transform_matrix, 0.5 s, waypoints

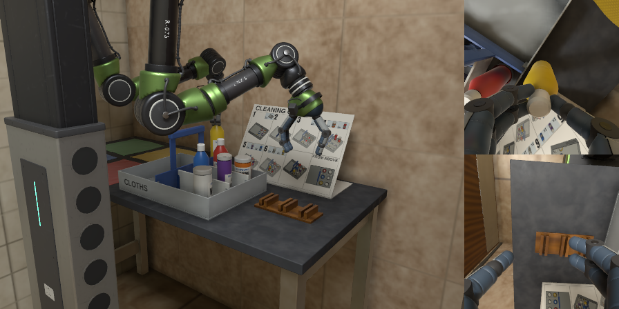R 340 -413 232, 0 0 -100, -17 99 0, 66, tips 0 -42 145, 12 41 146, -12 41 146. L 554 73 216, 1 0 -100, 86 50 0, 15, tips 0 16 144, 12 -17 146, -12 -16 146. Base. Camera -562 -895 489, 75 60 -26, 63 -78 0
right matrix: -0.986 -0.169 0.001 0.340 -0.169 0.986 0.002 -0.413 -0.002 0.002 -1.000 0.232; gripper: 0.066; thumb: 0.000 -0.042 0.145; index: 0.012 0.041 0.146; middle: -0.012 0.041 0.146
left matrix: -0.502 0.865 0.007 0.554 0.865 0.502 -0.003 0.073 -0.006 0.004 -1.000 0.216; gripper: 0.015; thumb: 0.000 0.016 0.144; index: 0.012 -0.017 0.146; middle: -0.012 -0.016 0.146
base: 0.000 0.000 0.000

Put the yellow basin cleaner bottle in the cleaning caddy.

right matrix: -0.986 -0.169 0.002 0.340 -0.169 0.986 0.002 -0.413 -0.002 0.002 -1.000 0.232; gripper: 0.067; thumb: 0.000 -0.043 0.145
left matrix: -0.380 0.925 -0.005 0.541 0.925 0.380 0.001 0.046 0.003 -0.004 -1.000 0.349; gripper: 0.000; thumb: 0.000 -0.007 0.133; index: 0.012 0.004 0.137; middle: -0.012 0.006 0.136
